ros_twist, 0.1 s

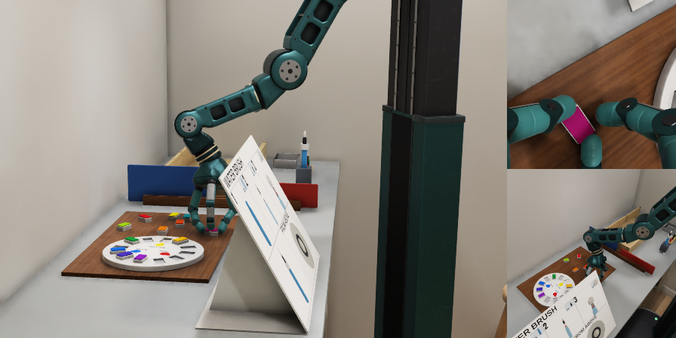R 436 63 34, 14 42 -90, 97 14 22, 25, tips 0 -24 152, 12 7 149, -22 13 152. Camera 887 1880 567, -28 -94 -21, -96 29 1

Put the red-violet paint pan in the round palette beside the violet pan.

twist: {linear: {x: 0.000, y: 0.000, z: 0.000}, angular: {x: 0.00, y: 0.00, z: 0.00}}
gripper: {position: 0.011}
thumb: {thumb_x: 0.000, thumb_y: -0.015, thumb_z: 0.005}
index: {index_x: 0.014, index_y: 0.005, index_z: 0.010}
middle: {middle_x: -0.015, middle_y: 0.005, middle_z: 0.010}
